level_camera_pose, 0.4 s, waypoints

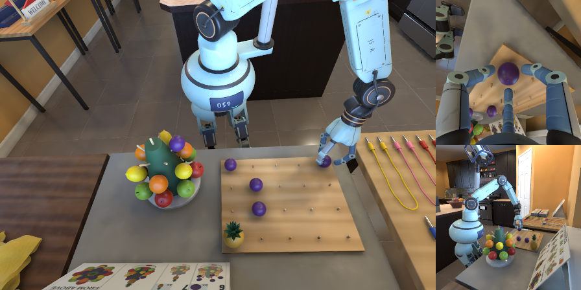R 322 612 391, -20 96 -19, 11 -17 -98, 53, tips 0 -34 146, 30 17 146, -30 17 146. Base. Camera 1426, -6 80 60, 100 7 0
R581653348480596481511483402053t500500500i500500500m500500500 B500500500

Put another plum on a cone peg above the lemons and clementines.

R580655347481596481511482402051t500502500i498499500m502499500
